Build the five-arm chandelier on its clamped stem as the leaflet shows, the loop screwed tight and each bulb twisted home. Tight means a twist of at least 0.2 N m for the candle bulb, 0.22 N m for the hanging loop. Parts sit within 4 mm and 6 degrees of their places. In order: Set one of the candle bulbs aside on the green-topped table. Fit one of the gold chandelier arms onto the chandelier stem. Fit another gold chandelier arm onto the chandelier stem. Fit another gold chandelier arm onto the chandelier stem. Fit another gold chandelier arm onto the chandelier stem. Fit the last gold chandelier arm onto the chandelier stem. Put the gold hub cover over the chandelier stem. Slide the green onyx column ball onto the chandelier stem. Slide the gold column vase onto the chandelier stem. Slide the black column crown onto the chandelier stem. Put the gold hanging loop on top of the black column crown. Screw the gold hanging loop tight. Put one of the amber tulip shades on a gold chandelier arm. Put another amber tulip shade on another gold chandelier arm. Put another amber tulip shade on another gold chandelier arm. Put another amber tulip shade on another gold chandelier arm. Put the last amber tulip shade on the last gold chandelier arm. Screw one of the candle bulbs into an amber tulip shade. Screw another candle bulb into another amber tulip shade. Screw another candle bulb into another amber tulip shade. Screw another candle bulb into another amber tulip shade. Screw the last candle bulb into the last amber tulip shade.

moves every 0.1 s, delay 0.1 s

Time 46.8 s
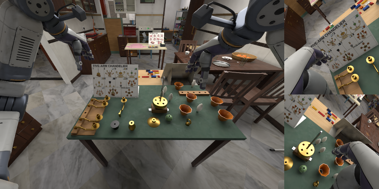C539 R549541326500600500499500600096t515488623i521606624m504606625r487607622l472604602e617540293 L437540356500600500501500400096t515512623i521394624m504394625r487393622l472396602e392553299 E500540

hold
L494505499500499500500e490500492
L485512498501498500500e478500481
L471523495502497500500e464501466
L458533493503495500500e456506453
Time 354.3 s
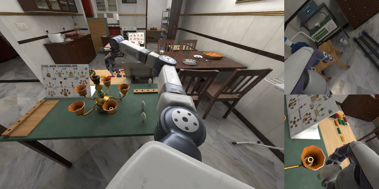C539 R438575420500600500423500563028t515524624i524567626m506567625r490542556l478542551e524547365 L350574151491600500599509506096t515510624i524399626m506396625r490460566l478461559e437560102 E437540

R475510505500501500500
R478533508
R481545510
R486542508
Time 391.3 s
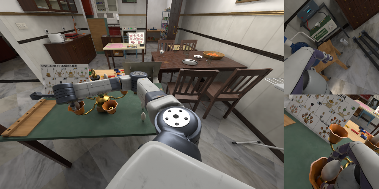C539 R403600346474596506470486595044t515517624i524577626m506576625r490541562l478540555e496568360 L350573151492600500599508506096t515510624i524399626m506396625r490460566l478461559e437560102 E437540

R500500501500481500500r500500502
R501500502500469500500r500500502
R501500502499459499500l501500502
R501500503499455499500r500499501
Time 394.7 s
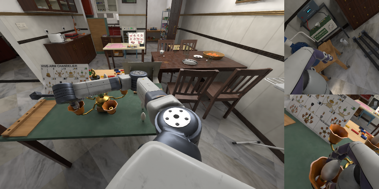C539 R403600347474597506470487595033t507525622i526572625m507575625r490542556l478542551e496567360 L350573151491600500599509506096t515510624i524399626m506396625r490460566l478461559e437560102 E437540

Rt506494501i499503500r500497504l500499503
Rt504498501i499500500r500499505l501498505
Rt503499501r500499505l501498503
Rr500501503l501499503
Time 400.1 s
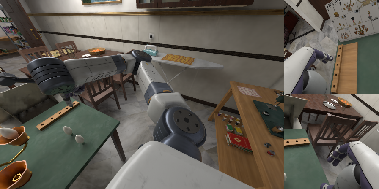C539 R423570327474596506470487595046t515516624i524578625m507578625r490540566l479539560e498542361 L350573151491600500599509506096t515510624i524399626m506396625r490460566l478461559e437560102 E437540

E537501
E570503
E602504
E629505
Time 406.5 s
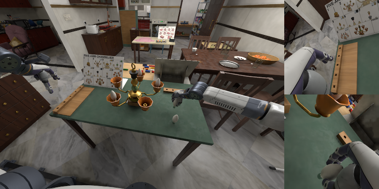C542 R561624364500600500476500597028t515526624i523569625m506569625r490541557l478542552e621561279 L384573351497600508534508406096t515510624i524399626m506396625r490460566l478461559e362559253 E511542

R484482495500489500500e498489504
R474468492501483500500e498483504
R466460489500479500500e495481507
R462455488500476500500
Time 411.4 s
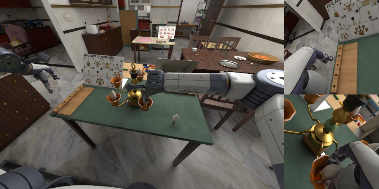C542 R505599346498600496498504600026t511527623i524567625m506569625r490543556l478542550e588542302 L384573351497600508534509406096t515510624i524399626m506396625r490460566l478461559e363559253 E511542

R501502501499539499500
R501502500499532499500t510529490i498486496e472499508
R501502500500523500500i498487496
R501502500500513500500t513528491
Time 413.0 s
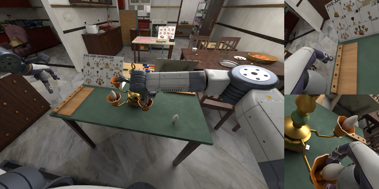C542 R505600346497600497547504588041t509519623i526574625m507577625r490542558l478541552e576541306 L383573351497600508534508406096t515510624i524399626m506396625r490460566l478461559e362559253 E511542

Rt505498501l501499503
Rt504498501r500500502
Rl500500502
Rt502498500r500500502
R500501500r500500502
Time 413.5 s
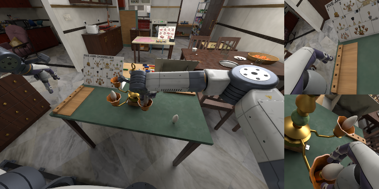C542 R505600346497600497547504588044t516518625i524577626m506576625r490541563l478539557e576541306 L384573351497600508534509406096t515510624i524399626m506396625r490460566l478461559e362559253 E511542

R500500500t501497500m500502500r500500502l500500502 L502500500t500491501i500502499m500507500
R500496500r500500502 L513500499500501500500t500485501i500509499m500513500
R500490501m500503500l501500501 L527500498500502500500t500487500m500513500
R501476501t499498500m500501500r500499501 L544500497499504500500t500490500i500511500m500512501
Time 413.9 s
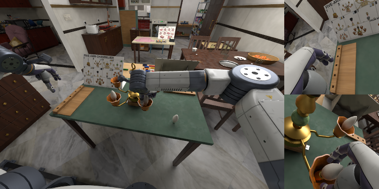C542 R505599346497600497547504588046t516516625i524577626m506578625r490541565l478539559e576541305 L387573351497600508533509406078t515499625i524406625m506406625r490460566l478461559e363558254 E511542

R505464501t499500500e504479495 L557500496499505500500t500490500i500512500m500512500
R517462499t499501500m500499500 L563500495499505500500t500494500i500504500m500503500
R532466496501499499500 L564500494499505500500t500496500i500503500m500504500
R547471494501498499500 L564499494499505499500t500498500i500502500m500502500
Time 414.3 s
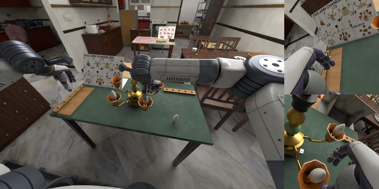C542 R512583346498600497546503589046t516516625i524577626m506578625r490540566l479539559e583532302 L414573349498600507526508404058t515489624i524416625m506416625r490460566l478461559e365550265 E511542

R557475492501498499500e552488475 L566499495499505499500t500492499i500506500m500506499r500500498l501500498e515470537
R561480491501498499500e555492470 L566500495499505500500t500499500i500501500m500501500r500500501l501500500
R561484491502498499500e553497467 L564499495499505500500t500493500i500504500m500504500r500500499l500500499
R561489491502498499500e552502463 L563501494498506499500t500503500i501500500m500499500r500500501l500500501
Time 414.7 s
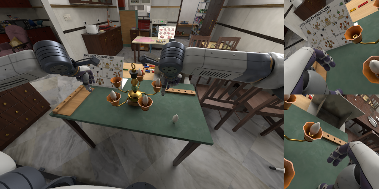C542 R537574342499600500544501590046t515516625i524577626m506578625r490540566l479539559e605529290 L441573346498600506519506402049t515484624i524420625m506420625r490460566l479461559e372537282 E511542

R562493491e550506459 L563500495498506499500i501500500m500499500
R563497490501498499500e546510456 L564500495499505500500t500504500i500499500
R564499490502498499500e542512453 L564499495499505500500
R564500490502498499500e539515450 L564500494499505499500
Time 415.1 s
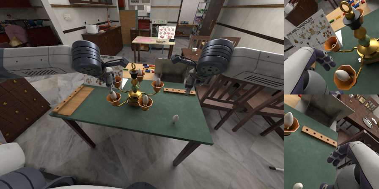C542 R560572339500600502541498591046t515516625i524577626m506578625r490540566l479539559e620532277 L465573344499600505512505401052t515487624i524420625m506420625r490460566l479461559e385527295 E511542

R564500490e534514448 L564500494499505499500
R563501491501498499500 L563501495499505500500
R564500491502498499500 L562503495499505500500
R563500491502498499500 L560508495499505499500
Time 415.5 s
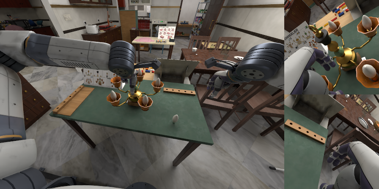C542 R591572335501600504538495592046t515516625i524577626m506578625r490540566l479539559e637540250 L495573342499600503504503400052t515487624i524420625m506420625r490460566l479461559e413517313 E511542

R563500490502498499500 L558513495499506499500
R563500490502498499500 L554520496500506499500e552504516
R561500491502499499500 L552526496500505499500e551508514
R551500492502499499500 L550534496499505500500e550515513
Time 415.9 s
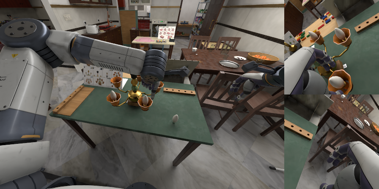C542 R617572331502600507536493593046t515516625i524577626m506578625r490540566l479539559e642546231 L519581340500600502497502400052t515487624i524420625m506420625r490460566l479461559e436519321 E511542

R536500495501499499500 L548539496499505500500e548520511
R519500498 L545543496499505499500e546524508
L544543497500505499500e544527506
R499500500 L544544497500505500500e545529503
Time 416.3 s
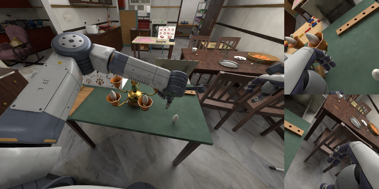C542 R627572329503600508535492593046t515516625i524577626m506578625r490540566l479539559e642548226 L539599338500600500489500401052t515487624i524420625m506420625r490460566l479461559e456528324 E511542

L544543497500505500500
L536536497500504499500e532536500
L525525498500503499500e519537501
L512513500e508524501
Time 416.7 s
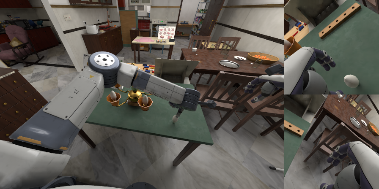C542 R627573329503600508535492593046t515516625i524577626m506578625r490540566l479539559e642548226 L553613337500600500484500401052t515487624i524420625m506420625r490460566l479461559e469539324 E511542

Le501510501
hold
hold
L500507500e499510501
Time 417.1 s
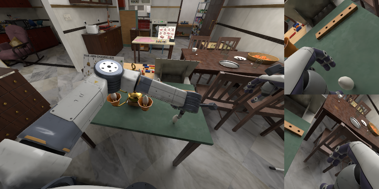C542 R627573329503600508535491593046t515516625i524577626m506578625r490540566l479539559e643548226 L555615337500600500483500401052t515487624i524420625m506420625r490460566l479461559e471546325 E511542

L500514501e498524502
Re500500500 L499522501e496535502
L498527500e496541500
L498530499e495537499
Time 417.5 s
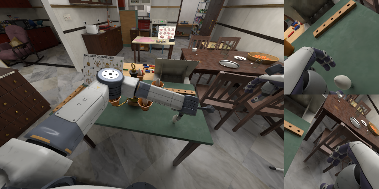C542 R627572329503600508535492593046t515516625i524577626m506578625r490540566l479539559e642548226 L555623337500600500483500401052t515487624i524420625m506420625r490460566l479461559e469559325 E511542

L500526500e497526498
L500520500
L500513500
L500507499
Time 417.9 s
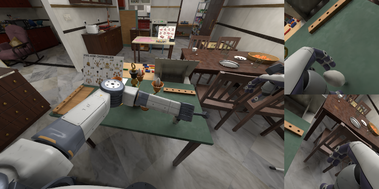C542 R627572329503600508535492593046t515516625i524577626m506578625r490540566l479539559e642548226 L555631337500600500483500401052t515487624i524420625m506420625r490460566l479461559e469565324 E511542

hold
hold
Lt500493500i500506500m500506500
Lt500487500i500512500m500512500
Lt500488500i500512500m500512500
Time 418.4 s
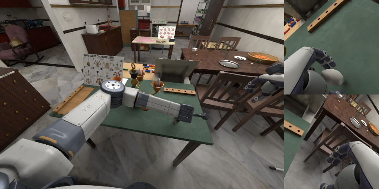C542 R627572329503600508535491593046t515516625i524577626m506578625r490540566l479539559e642548226 L555632337500600500483500401049t515485624i524421625m506421625r490460566l479461559e469566324 E511542

hold
Lt500497499i499502499m500501499
Lt501491498i499503499m500502499r500500497l500500498
Lt501486496i499505498m500504498
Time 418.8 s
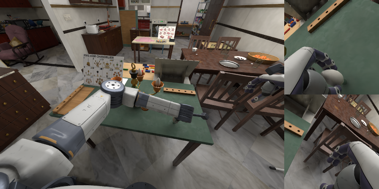C542 R627572329503600508535492593046t515516625i524577626m506578625r490540566l479539559e642548226 L555632337500600500483500401030t515476624i524431625m506431625r490460566l479461559e469566324 E511542

Lt501488497r500500497l501500497
Lt501487497i499508498m500507498r500500497
L500497500t501488497r500500497l501499498
L500494500r500500497l500500498
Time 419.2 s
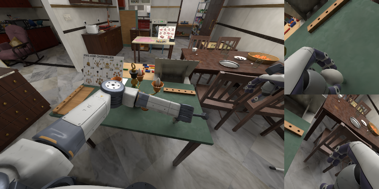C542 R627572329503600508535492593046t515516625i524577626m506578625r490540566l479539559e642548226 L555632337500600500483500401028t515474624i524431625m506431625r490460562l479461556e469566324 E511542

L500487501r500500497l500500498
L500481500
L500481500r500499498l500499498
L500486500
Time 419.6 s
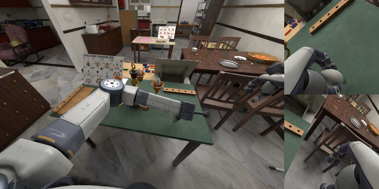C542 R627572329503600508535492593046t515516625i524577626m506578625r490540566l479539559e642548226 L555627337500600500483500401028t515475624i523431625m506432625r490460559l479460554e469564325 E511542

L500493500
Lr499499499l500499499
hold
hold
L493490505500499500500r500499499l500500499
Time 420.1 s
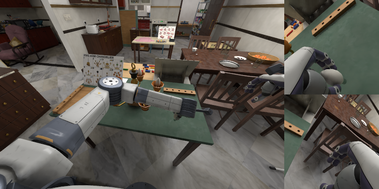C542 R627572329503600508535492593046t515516625i524577626m506578625r490540566l479539559e642548226 L555623337500600500483500401028t515475624i523431625m506432625r490459557l478458552e469562325 E511542

L484479511500497500500e485485505
L474466517500494500500e476477507
Re500499499 L467457521500492500500e472475506
Re500497498 L464452523499491500500e469475505
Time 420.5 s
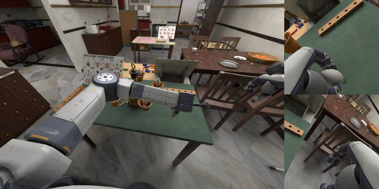C542 R627572329503600508535491593046t515516625i524577626m506578625r490540566l479539559e642548226 L549615341500600500488500401028t515475624i523431625m506432625r490458556l478459551e463557327 E511542

L464452524499491501500e469475503
L464453524500491501500e470476501
L464452524500491501500e472475499
L464452524500491500500e473475497
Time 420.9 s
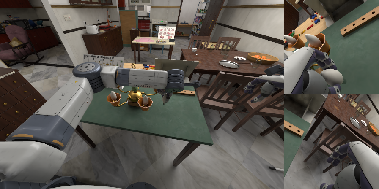C542 R627573329503600508535491593046t515516625i524577626m506578625r490540566l479539559e643547226 L533596351500600500501500400028t515475624i523431625m506432625r490458556l478459551e450548328 E511542

L464451524500491500500e476476496
L464451524500491501500e477476494
L464452524500491501500e479476493
L464452524500491501500
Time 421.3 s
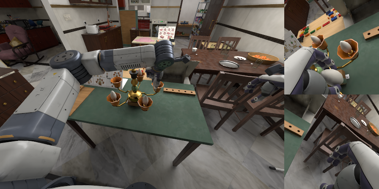C542 R627572329503600508535491593046t515516625i524577626m506578625r490540566l479539559e643547226 L516572362500600500515500401028t515475624i523431625m506432625r490458556l478459551e437534326 E511542

L464451524500491500500
L464452524500491500500
L464453524500491501500e490477490
L463453524500491501500e492469487
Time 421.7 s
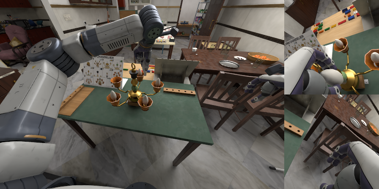C542 R627572329503600508535491593046t515516625i524577626m506578625r490540566l479539559e642547226 L503555371500600499527499404028t515475624i523431625m506432625r490458556l478459551e432528323 E511542

L464453523500491500500e495470487
L465456523500491500500e500477490
L466465522500492500500e502485493
L468479522500492501500
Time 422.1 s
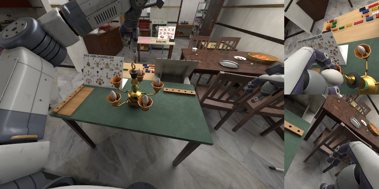C542 R627572329503600508535491593046t515516625i524577626m506578625r490540566l479539559e643547226 L486533382500600498541498409028t515475624i523431625m506432625r490458556l478459551e431515318 E511542

L470495520500491501500
L472512519501491501500
L474526517501491500500
L476541516500491500500
